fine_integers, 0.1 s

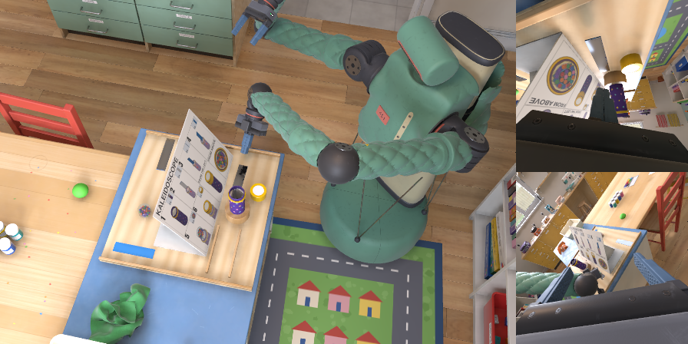R 446 -501 412, 86 19 -48, -1 -93 -38, 110. L 615 -267 133, 61 39 -69, -30 92 25, 0. Base. Camera 1204 563 1744, -31 -39 -87, -80 60 2
44572,-50059,41176,-24331,2756,-13772,11000,61517,-26669,13279,-2511,23693,4548,0,0,0,0

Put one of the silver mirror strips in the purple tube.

44563,-50052,41176,-24330,2759,-13767,11000,61476,-26813,12837,-2904,23635,4510,464,-4,1,-4
